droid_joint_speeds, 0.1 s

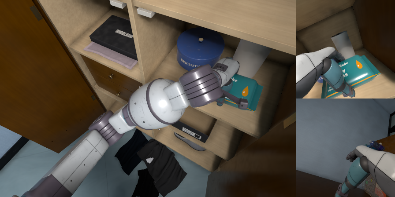R joints 41 51 57 141 63 -82 115, 520 -495 1242, 84 54 1, 53 -83 -18, 119, tips 21 -14 152, 30 130 154, 6 130 155. L joints 94 13 -38 107 19 -100 51, 832 -34 1004, 25 -18 -95, -97 -8 -24, 105, tips 22 4 154, 29 -122 155, 5 -122 154. Torso joints 291. Camera 405 -37 1550, 39 34 -86, 54 -84 -9

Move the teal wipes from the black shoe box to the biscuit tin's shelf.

[0.01, 0.02, 0.00, 0.01, 0.00, -0.01, 0.02, 0.00, 0.000, 0.000, 0.000, 0.000, 0.000, 0.000, 0.000, 0.000, 0.000, 0.00, -0.06, 0.05, -0.39, 0.22, 0.06, -0.08, 0.24, 0.000, 0.000, 0.000, 0.000, 0.000, 0.000, 0.000, 0.000, 0.000, -0.005]
